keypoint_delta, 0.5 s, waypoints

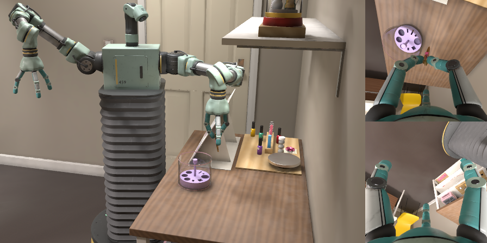R -630 401 1629, 0 100 0, 100 0 0, 142, tips 0 -82 147, 71 41 147, -71 41 147. L 134 520 1416, 0 100 1, 87 0 49, 67, tips 0 10 146, 10 -8 148, -89 -51 135. Base. Camera 730, 0 31 95, 100 -1 0

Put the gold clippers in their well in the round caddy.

R499500500500501500500501500 L411511455493500481508500519t500492496i491512493m500500500
